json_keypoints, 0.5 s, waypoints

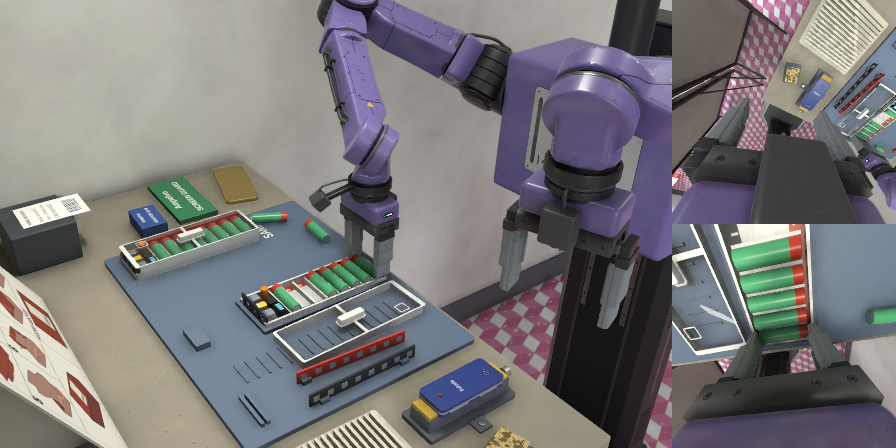R 406 -180 836, 0 0 -100, -3 -100 0, 65. L 522 256 1067, 0 0 -100, 27 -96 0, 94. Base. Camera 1071 599 1505, -52 -68 -51, -79 61 0
{"right": {"points": [406.7, -180.1, 955.6, 407.7, -137.6, 835.7, 404.9, -222.4, 835.6]}, "left": {"points": [521.9, 256.1, 1187.4, 537.2, 201.1, 1067.5, 506.2, 310.8, 1067.4]}, "base": [0.0, 0.0, 0.000]}

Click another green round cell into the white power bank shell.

{"right": {"points": [408.0, -180.3, 967.8, 409.3, -130.4, 847.8, 406.0, -230.2, 847.8]}, "left": {"points": [522.5, 255.8, 1187.3, 537.7, 200.8, 1067.3, 506.8, 310.5, 1067.2]}}
